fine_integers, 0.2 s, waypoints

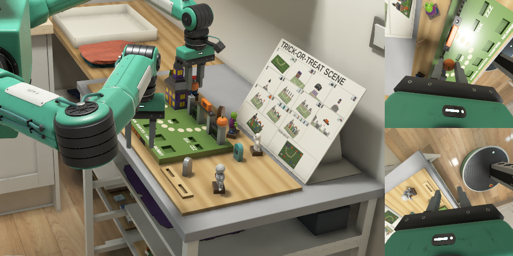R 418 -232 981, 1 0 -100, -100 7 -1, 42. L 614 170 956, 0 0 -100, -89 -45 0, 29. Base. Camera 294 -1576 1709, 16 88 -45, 99 -16 5
41784,-23159,98120,-21331,22975,-14,4231,61369,16983,95604,26785,-16395,70,2939,0,0,0

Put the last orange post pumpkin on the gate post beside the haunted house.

41782,-23144,98131,-21329,22971,-12,4231,61470,20895,94384,25453,-18446,44,0,16,0,0
